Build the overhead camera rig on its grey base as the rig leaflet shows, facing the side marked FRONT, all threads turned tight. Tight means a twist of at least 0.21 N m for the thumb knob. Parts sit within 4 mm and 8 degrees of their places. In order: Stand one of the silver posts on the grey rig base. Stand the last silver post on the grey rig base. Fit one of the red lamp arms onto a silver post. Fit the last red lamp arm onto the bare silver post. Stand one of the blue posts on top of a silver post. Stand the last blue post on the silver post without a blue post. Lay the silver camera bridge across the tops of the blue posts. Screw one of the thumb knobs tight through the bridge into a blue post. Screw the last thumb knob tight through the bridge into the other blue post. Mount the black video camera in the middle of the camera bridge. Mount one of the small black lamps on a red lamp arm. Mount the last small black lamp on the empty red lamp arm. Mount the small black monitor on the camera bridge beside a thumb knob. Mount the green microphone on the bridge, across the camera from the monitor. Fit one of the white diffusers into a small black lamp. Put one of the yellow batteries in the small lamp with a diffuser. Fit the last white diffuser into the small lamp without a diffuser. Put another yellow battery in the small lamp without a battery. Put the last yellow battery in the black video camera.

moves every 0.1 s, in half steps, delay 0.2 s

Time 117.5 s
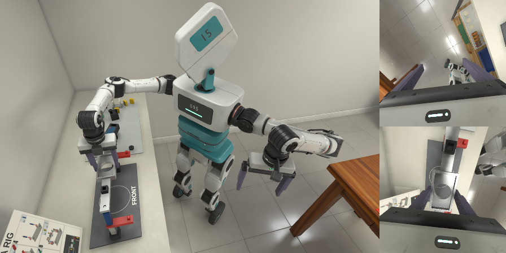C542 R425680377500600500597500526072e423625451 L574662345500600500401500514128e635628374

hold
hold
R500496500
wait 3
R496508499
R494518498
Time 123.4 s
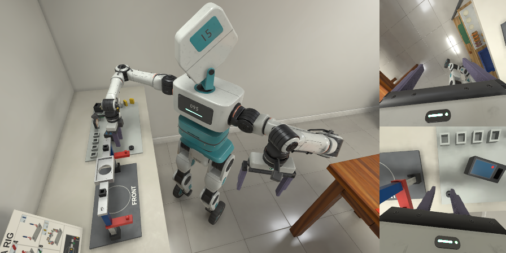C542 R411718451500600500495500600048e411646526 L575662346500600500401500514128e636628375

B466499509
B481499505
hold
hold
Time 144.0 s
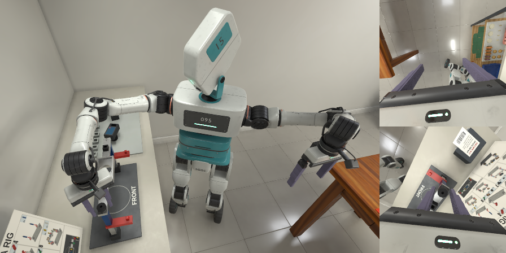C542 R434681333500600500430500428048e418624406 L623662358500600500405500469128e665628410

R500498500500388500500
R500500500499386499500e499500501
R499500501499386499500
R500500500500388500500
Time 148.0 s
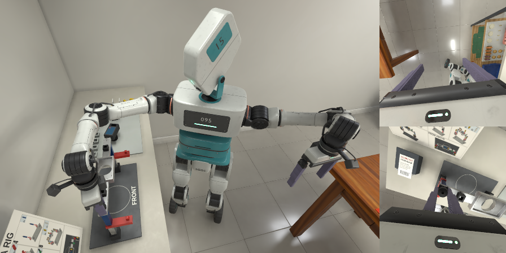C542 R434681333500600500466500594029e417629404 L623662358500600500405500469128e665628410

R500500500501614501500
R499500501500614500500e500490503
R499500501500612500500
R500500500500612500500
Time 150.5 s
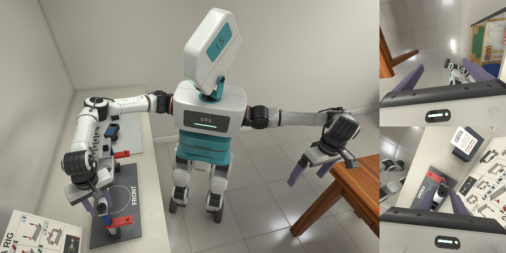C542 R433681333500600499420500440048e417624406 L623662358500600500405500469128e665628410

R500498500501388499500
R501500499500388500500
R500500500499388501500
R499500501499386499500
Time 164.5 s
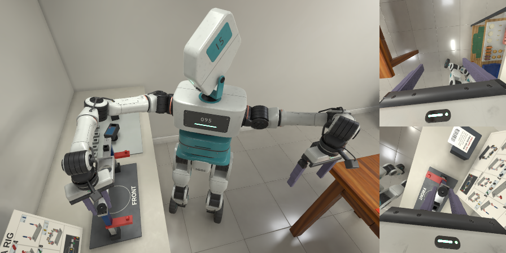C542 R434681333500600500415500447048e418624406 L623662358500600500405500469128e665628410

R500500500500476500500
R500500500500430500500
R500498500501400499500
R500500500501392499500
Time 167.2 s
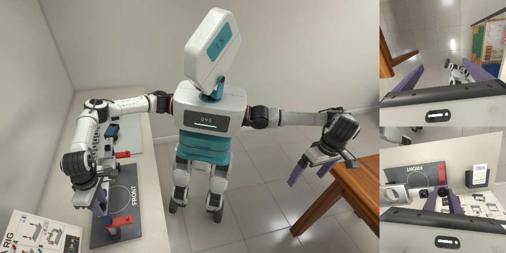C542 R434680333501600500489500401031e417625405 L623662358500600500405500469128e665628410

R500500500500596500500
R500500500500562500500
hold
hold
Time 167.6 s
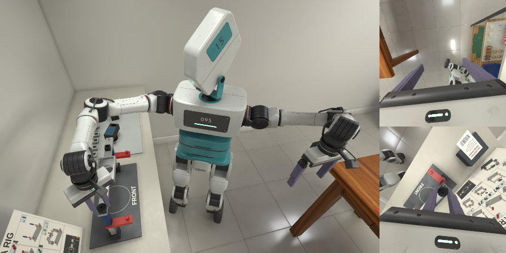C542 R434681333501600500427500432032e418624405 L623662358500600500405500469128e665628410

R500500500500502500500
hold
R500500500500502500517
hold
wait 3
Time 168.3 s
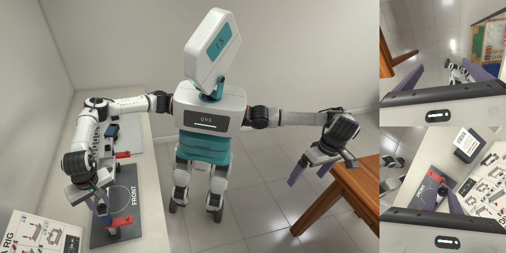C542 R434681333500600500424500435031e417624406 L623662358500600500405500469128e665628410

hold
R500496500
R500478500
R500454500
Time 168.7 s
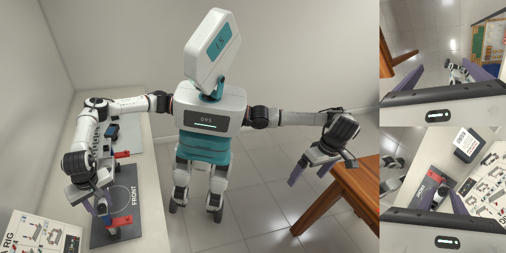C542 R434681333500600500423500436048e417624406 L623662358500600500405500469128e665628410

R497428503500494500500
R493416504500484500500
R483438514500466500500
R469474526500446500500
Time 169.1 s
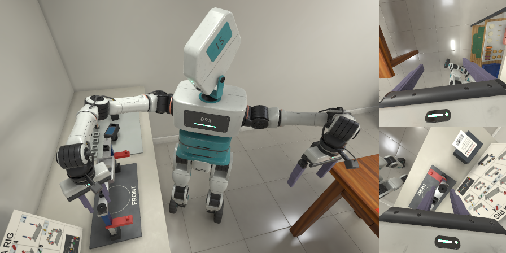C542 R433671333501600500425500434048e419620405 L623662358500600500405500469128e665628410

R458510534500428500500
R451534542500414500500
R450546543500406500500
R450546543500404500500e461526549
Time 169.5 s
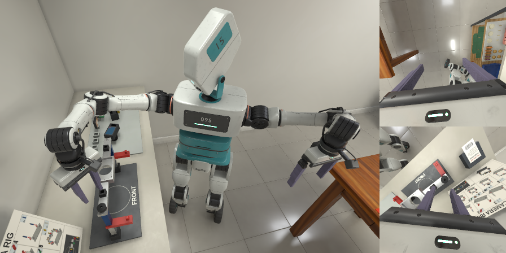C542 R427664338501600500455500411048e417619409 L623662358500600500405500469128e665628410

R448548545500406500500
R448546545500406500500
R448546545500404500500
R450546543500404500500
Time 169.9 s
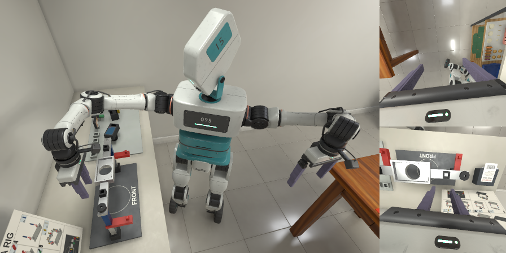C542 R416674348501600500526500403048e407626420 L623662358500600500405500469128e665628410

R450548543500404500500
R448546545500404500500
R448546545500406500500e484520548
R450546543500406500500
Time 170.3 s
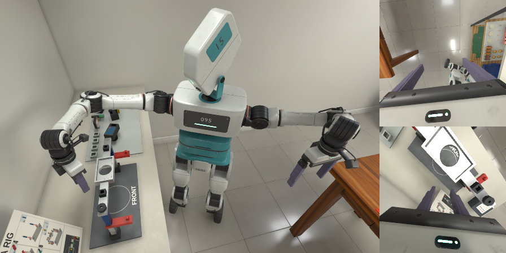C542 R404685358501600500584500446048e401633431 L623662358500600500405500469128e665628410

R448546545500404500500
R448548545500404500500
R448546542500404500500
R450546543500404500500
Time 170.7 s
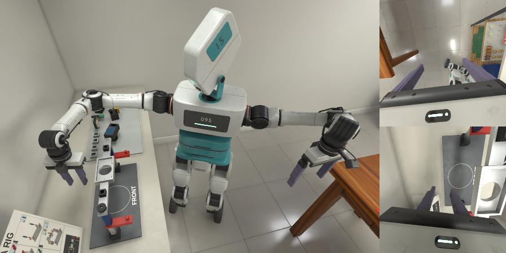C542 R393695368500600501599499516048e398638441 L623662358500600500405500469128e666628410

R448546545500406500500
R450546543500408500500
R455544537500418500500
R465542530500432500500
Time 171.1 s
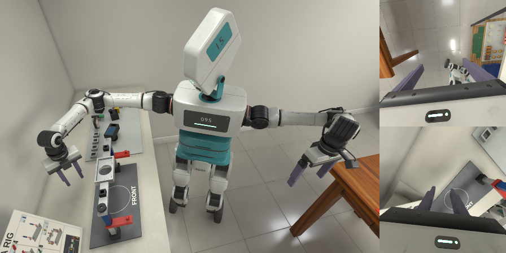C542 R381705377500600501563499578048e397643450 L623662358500600500405500469128e666628410

R479540519500458500500
R490536507500482500500
R497522503
hold
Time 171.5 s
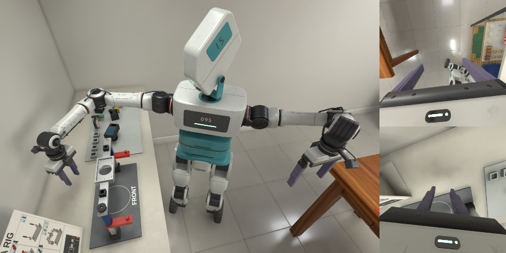C542 R374715384500600501518499598048e397645455 L623662358500600500405500469128e665628410

hold
hold
B499500499
B493500494
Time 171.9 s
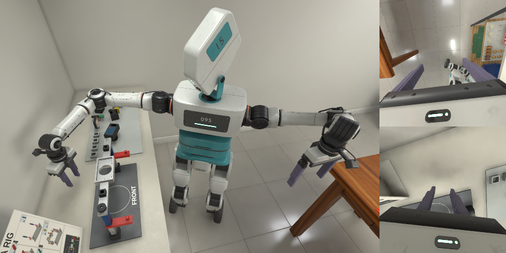C542 R373718384500600500516499599048e397645455 L623662358500600500405500469128e665628410

B483500485
B471501475
R497498506 L499498504 B460501466
B451502458
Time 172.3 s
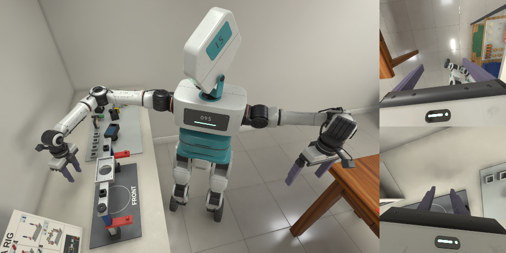C542 R372718394500600501519499598048e397645461 L621662360500600500404500472128e665628411

B444502451
B439503447
R500498503 B437503446
L500500500 B438503446
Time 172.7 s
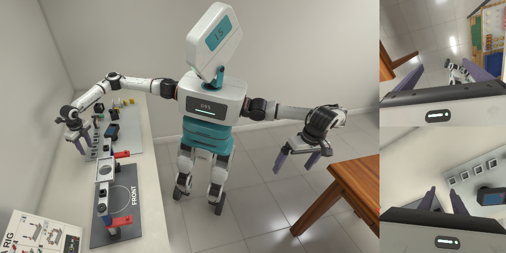C542 R371718440500600501532499595048e404645499 L613662371500600500401500486128e664628415

B441503448
B446503453
B453502459
R502500496 B462501467
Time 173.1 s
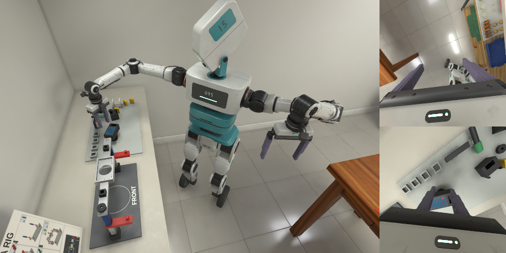C542 R378718494500600500547500588048e421645547 L605662387500600500400500502128e662628421

B473501476
L501502498 B485501486
R498502493 L501502496 B497500493
B511499489
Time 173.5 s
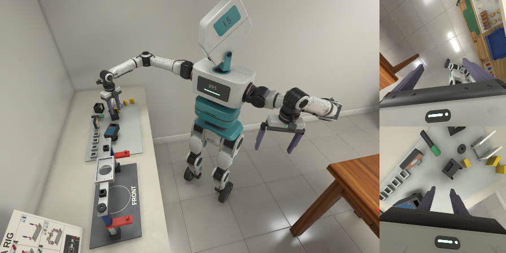C542 R386718523500600500555500583048e436645576 L602662396500600500401500511128e662628425

B525499476
R497504503 B538499461
B548498450
L496500499 B555497443
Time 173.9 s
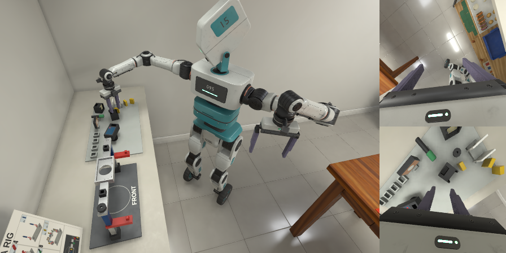C542 R382718527500600500560500580048e436645578 L592662388500600500401500517128e656628417

L496500499 B558497439
R500502502 B558497439
B555497442
B548497450
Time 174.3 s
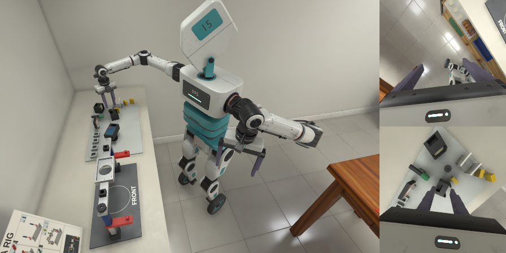C542 R370718540500600500573500568048e433645581 L551662366500600500406500534128e622628385

R500500500 B537498461
B524499474
R502496500 B511500488
R502496498 L506498502
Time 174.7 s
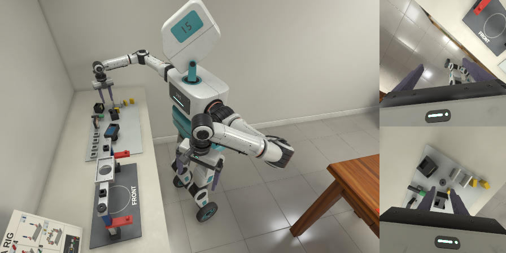C542 R362718552501600500582499557048e430645584 L516662354501600500412501547128e586628361

hold
L502500500
hold
hold
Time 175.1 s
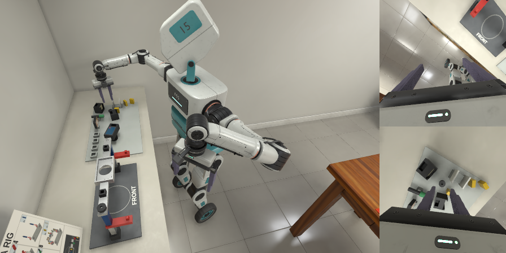C542 R362718553501600500583500556048e430645584 L515662353500600500412500548128e582628358

hold
hold
hold
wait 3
R500518498
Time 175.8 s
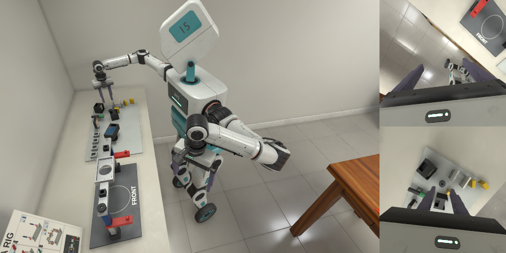C542 R362718553501600500583499556048e430645584 L515662353500600500412500548128e582628358

R498536498
R498548498500498500500
R500552498
R500556498
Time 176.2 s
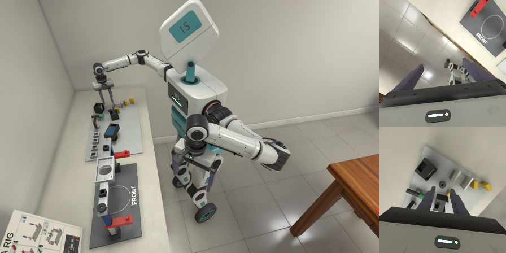C542 R362723553501600500583499556048e429646584 L515662353500600500412500548128e582628358

R500558500
R500554502500500502500
R500544500
R500534498
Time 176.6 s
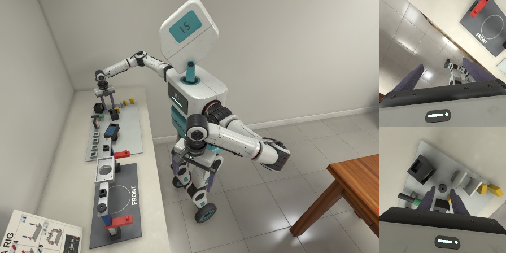C542 R362736553501600500582499557048e427647582 L515662353500600500412500548128e582628358

R500526500
R500514502
R500504500
hold
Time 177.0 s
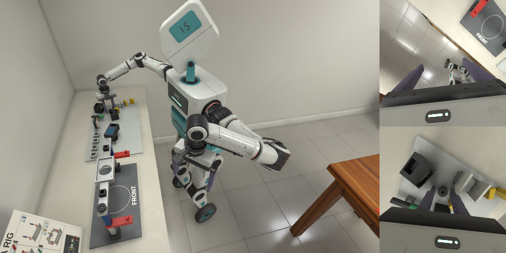C542 R362743553500600500582500557048e426649581 L515662353500600500412500548128e582628358

R500500500500500500460
R500500500500500500460
R500500500500500500460
R500500500500500500460
R500500500500500500490
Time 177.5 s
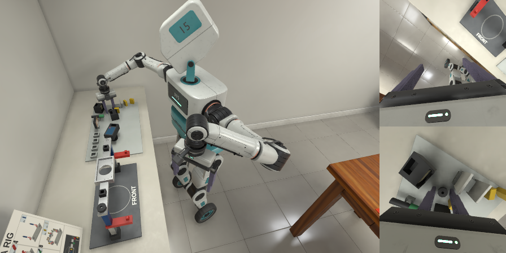C542 R362743552500600500582500557034e426649581 L515662353500600500412500548128e582628358

R500500500500500500490
R500500500500500500490
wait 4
R500478500
R500452500
R500426500
R500412500
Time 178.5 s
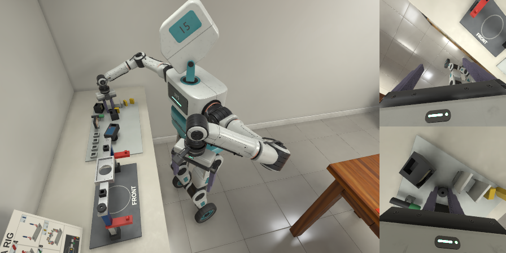C542 R362741552500600500582500557031e427649581 L515662353500600500412500548128e582628358

R500406500
R502404498
R506406490500496498500
R509412474500490498500
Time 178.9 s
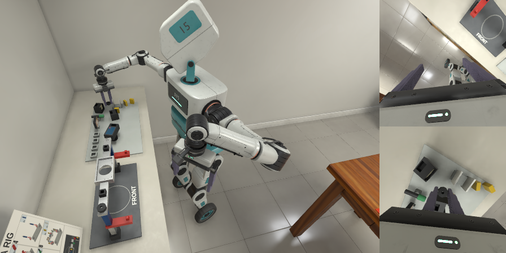C542 R362723552499600500582500557031e430646584 L515662353500600500412500548128e582628358

R520424441500478500500
R528438415500468500500e483484481
R536454396502460498500e473482471
R539468386500456498500e469482465
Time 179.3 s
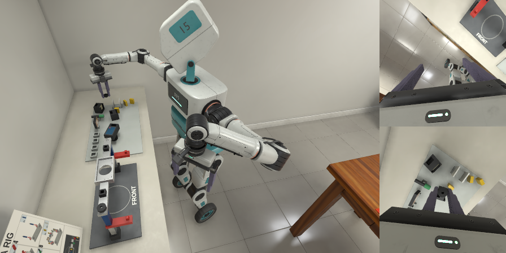C542 R364703546499600500577501564031e429644584 L515662353500600500412500548128e582628358

R541472382500456498500e466482459
R541472382498456500500
R541472382498454500500
R541472382500454498500
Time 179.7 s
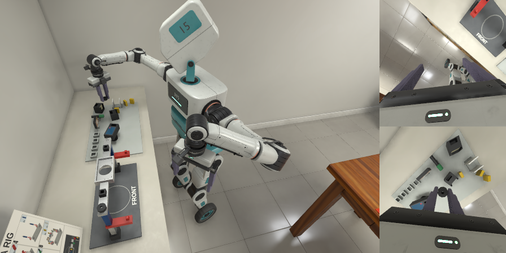C542 R373694521500600501552500585031e422640576 L515662353500600500412500548128e582628358

R541470382500456498500
R541472384498456498500e467472423
R541472384498456500500
R541470382498456500500
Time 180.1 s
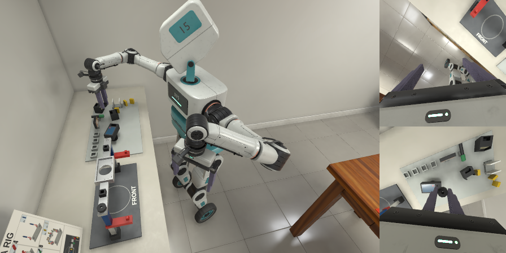C542 R382688495500600501520499598031e413635561 L515662353500600500412500548128e582628358

R541470382498454500500
R541472382498454500500
R541472384498456500500
R539470384498456500500e505474392
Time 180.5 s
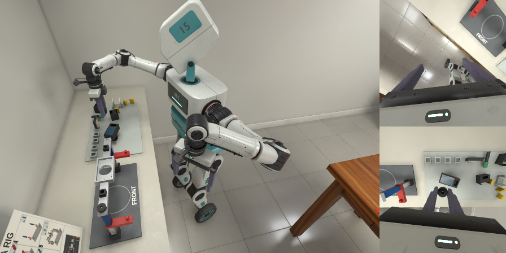C542 R391681469500600501485499599031e407630540 L515662353500600500412500548128e582628358

R539470382498456500500e515474389
R541470382498456502500e525478387
R541472384498456502500e535482386
R537472388498458502500
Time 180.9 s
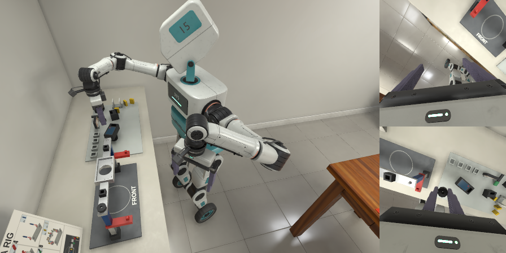C542 R400675443501600500452500588031e408624515 L515662353500600500412500548128e582628358

R532476405498464502500
R525482427498472502500
R514496453498482502500
R505508474498490500500
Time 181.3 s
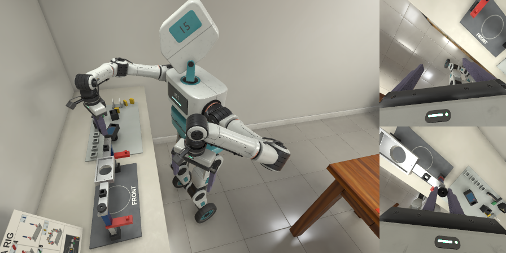C542 R409669419500600501427500568031e418621490 L515662353500600500412500548128e582628358

R500512490
R498510498
R500508500
hold
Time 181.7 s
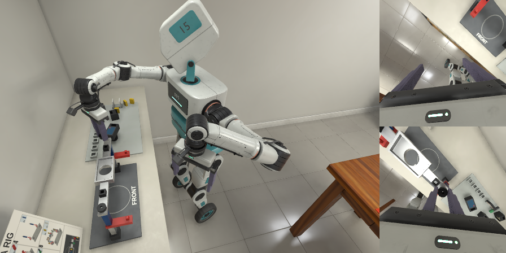C542 R411669412500600500421500561031e422621484 L515662353500600500412500548128e582628358

R498502500
R498502500
hold
hold
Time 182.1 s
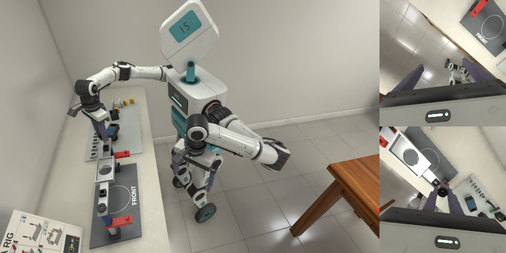C542 R411671412500600500421500561031e422622484 L515662353500600500412500548128e582628358

hold
R499504520
R498510538
R498514538500500500500
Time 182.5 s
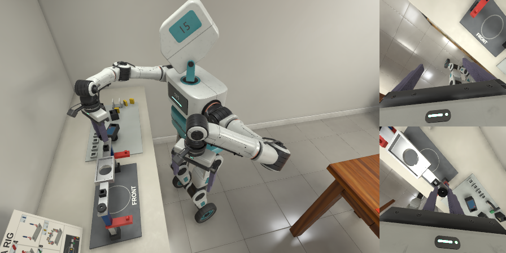C542 R411671412500600500421500561031e422622484 L515662353500600500412500548128e582628358

R499514528
R501516514
R500516504
R500516502
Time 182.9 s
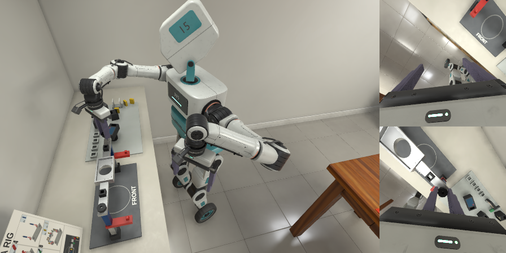C542 R411674419499600500421500561031e416623492 L515662353500600500412500548128e582628358

R500514500
R500514500
R500514500
hold
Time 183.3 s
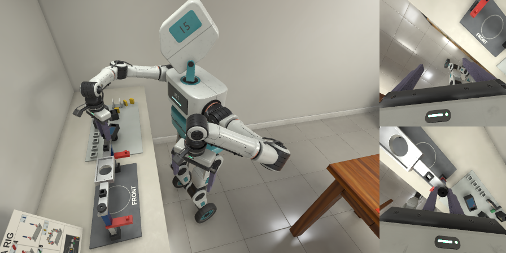C542 R411677420500600500421500561031e415625493 L515662353500600500412500548128e582628358

R500502500
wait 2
R500504500
R500508500500508500500
R500508500500548500500
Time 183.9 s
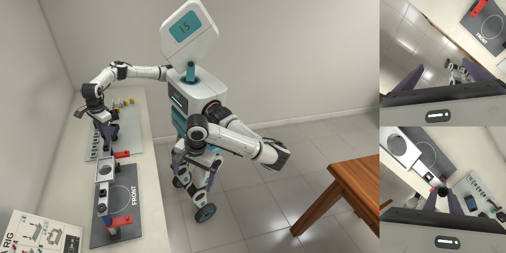C542 R411679420500600500421500561031e415626493 L515662353500600500412500548128e582628358

R500504500500592500500
R500504500500610500500
R500504500500614500500
R500504500500616500500e504486502
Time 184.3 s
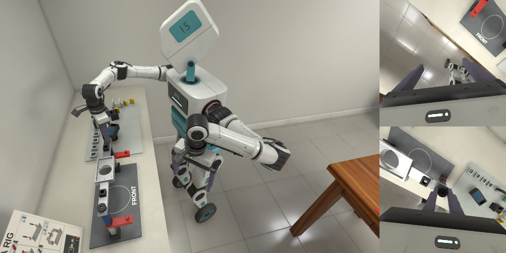C542 R411680420499600500448500585031e415626493 L515662353500600500412500548128e582628358

R500504500500616500500
R500504500500616500500
R500504500498616500500
R500504500498614500500
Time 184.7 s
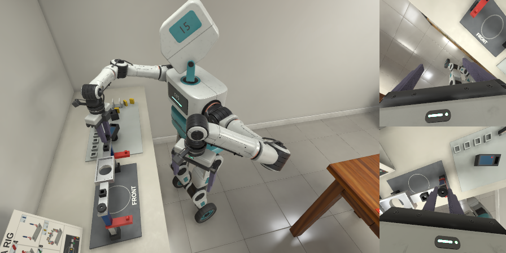C542 R411680420499600500532500595031e416624494 L515662353500600500412500548128e582628358

R500504500500614500500
R498504498500616500500
R498504498500616500500
R500504500500616500500
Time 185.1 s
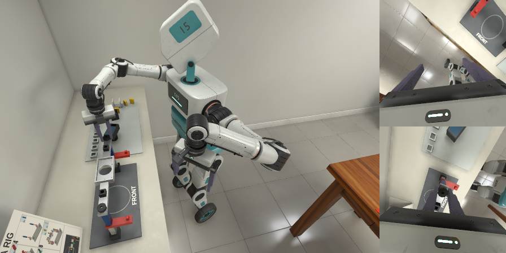C542 R411680420500600500593500537031e416622494 L515662353500600500412500548128e582628358

R500504500500616500500e506480504
R500504500500616500500
R500504498500614502500
R500504498500614502500
